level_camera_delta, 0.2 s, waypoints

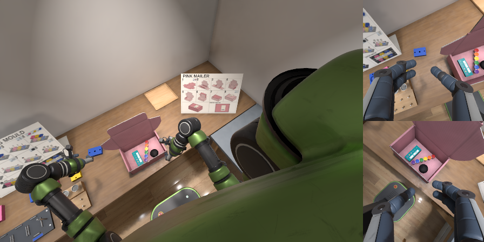R -72 777 276, -41 89 21, 19 -14 97, 35, tips 0 -26 145, 12 26 146, -12 26 146. L -474 736 218, -25 82 52, 97 21 14, 29, tips 0 24 146, 12 -23 146, -12 -23 147. Base. Camera 1022, 0 87 50, 100 0 0

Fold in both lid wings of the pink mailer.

R468496618517486519488t500504499i500496500m500498500 L522518548510539505501t500500500i500500500m500500500 B500500500
